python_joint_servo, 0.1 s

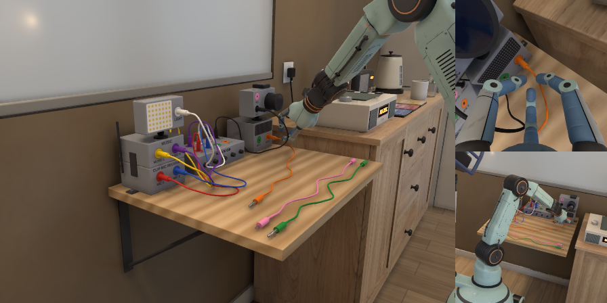R joints 30 14 106 -99 -10 -108, 581 -294 67, 67 -28 -69, -74 -19 -64, 20, tips 0 -17 147, 17 8 148, -16 9 147. Torso joints 21. Base. Camera 17 776 348, 58 -77 -28, -80 -60 0
arm.servo_j([0.527, 0.240, 1.842, -1.732, -0.174, -1.883])
arm.gripper.move(0.020)
arm.move_thumb(0.000, -0.017, 0.147)
arm.move_index(0.017, 0.008, 0.148)
arm.move_middle(-0.016, 0.009, 0.147)
torso.move(0.021)
base.move(0.000, 0.000, 0.000)

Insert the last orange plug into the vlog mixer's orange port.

arm.servo_j([0.500, 0.155, 1.954, -1.536, -0.087, -1.764])
arm.gripper.move(0.018)
arm.move_index(0.015, 0.008, 0.147)
arm.move_middle(-0.014, 0.008, 0.146)
